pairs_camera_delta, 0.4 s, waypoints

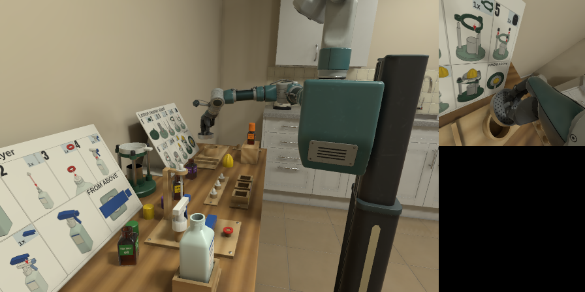R -71 -68 1335, -3 96 28, -40 -26 88, 7, tips 15 35 124, 25 58 126, 6 56 124, -10 42 57, -22 41 51. Base. Camera 420, 3 -96 -27

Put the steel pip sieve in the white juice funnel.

position x=-47 y=-9 z=-95 rotation rx=-0.3 ry=+1.1 rz=+0.0 grip=-7 thumb thumb_x=+2 thumb_y=+12 thumb_z=-4 index index_x=-2 index_y=-8 index_z=-2 middle middle_x=+0 middle_y=-4 middle_z=-2 ring ring_x=-1 ring_y=+0 ring_z=+0 little little_x=+0 little_y=+0 little_z=+0 | base forward=+0 left=+0 turn_left=+0.0
